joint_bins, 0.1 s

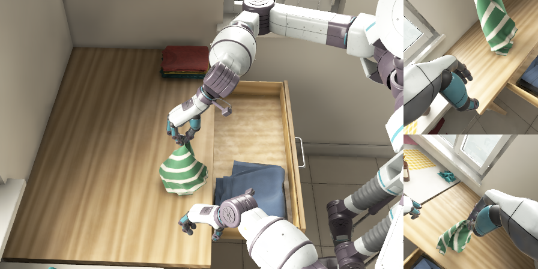R joints 101 35 -79 111 50 -82 66, 720 -4 428, 0 0 -100, 99 16 0, 0, tips 21 54 150, 27 69 154, 7 63 151. L joints 72 61 -69 115 47 -53 35, 659 216 230, 0 0 -100, -91 42 0, 60, tips 21 -18 153, 30 -98 154, 6 -98 155. Torso joints 495. Base. Camera 682 1061 1618, -1 -67 -74, -100 1 1

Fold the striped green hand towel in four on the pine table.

130 126 126 123 129 131 126 0 128 128 128 128 128 128 128 128 128 128 128 128 128 128 128 128 129 128 128 128 128 128 128 128 128 128 128 128 128 128
